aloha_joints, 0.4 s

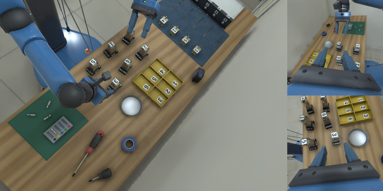R joints 10 19 82 38 -104 89, 550 -161 120, 1 60 -80, 100 -1 1, 56. L joints 2 1 117 51 -88 104, 501 59 236, 36 -76 -54, -93 -21 -32, 50. Torso joints 736. Camera 727 -365 847, -5 37 -93, 73 65 22
[0.037, 0.021, 2.047, 0.884, -1.540, 1.810, 0.54, 0.169, 0.338, 1.437, 0.665, -1.822, 1.562, 0.59, 0.736]

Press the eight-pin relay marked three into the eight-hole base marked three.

done
